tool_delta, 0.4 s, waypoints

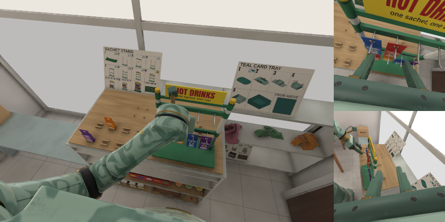R 467 189 280, -74 40 54, 40 -39 83, 31. L 39 436 321, 14 78 61, 98 -1 -22, 64. Base. Head 12 50. Camera 774, 0 76 64, 100 0 0

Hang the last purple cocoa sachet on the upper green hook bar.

R500500501500500500500 L458354516498476504500 B500500500
